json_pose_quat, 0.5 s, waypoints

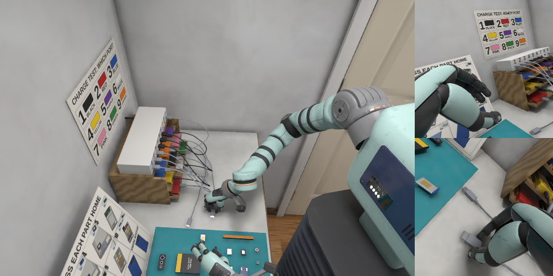R 393 -275 13, 4 9 -100, 93 -37 0, 8, tips 12 24 105, 13 52 106, 5 37 60. L 453 -66 208, 2 -72 -69, -78 42 -47, 26, tips 13 -20 104, 18 -58 105, 4 -58 105. Base. Camera 509 192 875, -14 -69 -71, -98 19 0
{"right": {"position": [0.393, -0.275, 0.013], "rotation": [0.028, -0.826, -0.562, -0.041], "gripper": 0.008, "thumb": [0.012, 0.024, 0.105], "index": [0.013, 0.052, 0.106], "middle": [0.005, 0.037, 0.060]}, "left": {"position": [0.453, -0.066, 0.208], "rotation": [0.158, 0.400, -0.828, 0.358], "gripper": 0.026, "thumb": [0.013, -0.020, 0.104], "index": [0.018, -0.058, 0.105], "middle": [0.004, -0.058, 0.105]}, "base": [0.000, 0.000, 0.000]}

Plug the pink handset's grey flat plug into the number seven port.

{"right": {"position": [0.376, -0.267, 0.012], "rotation": [0.059, -0.825, -0.557, -0.082], "gripper": 0.007, "thumb": [0.012, 0.025, 0.105], "index": [0.013, 0.053, 0.106]}, "left": {"index": [0.018, -0.059, 0.105]}}
